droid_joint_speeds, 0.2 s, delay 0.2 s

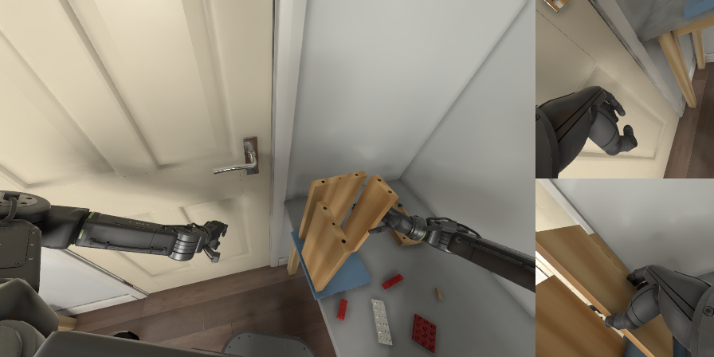R joints 55 68 -92 86 9 59 133, 439 -221 935, -37 92 -10, 92 38 6, 64, tips 17 7 105, 19 84 105, 4 82 105, -11 82 101, -24 78 91. L joints 72 59 -123 120 5 -47 93, 410 208 764, 1 0 -100, -97 24 -1, 10, tips 14 -24 90, 14 -56 92, 6 -36 63, -8 -33 56, -18 -33 50. Torso joints 730. Base. Camera 131 10 1400, 68 8 -73, 12 -99 0

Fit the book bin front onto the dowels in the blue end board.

[0.01, 0.03, 0.00, 0.04, 0.00, -0.01, 0.01, 0.24, 0.014, -0.157, 0.036, 0.007, 0.047, -0.002, 0.000, 0.068, 0.005, 0.000, 0.043, -0.004, 0.000, 0.000, 0.000, 0.00, 0.00, 0.00, 0.01, -0.01, 0.00, 0.00, 0.88, 0.000, 0.000, 0.000, 0.000, 0.000, 0.000, 0.000, 0.000, 0.000, 0.000, 0.000, 0.000, 0.000, 0.000, 0.000, 0.000, 0.000, 0.000, 0.00]
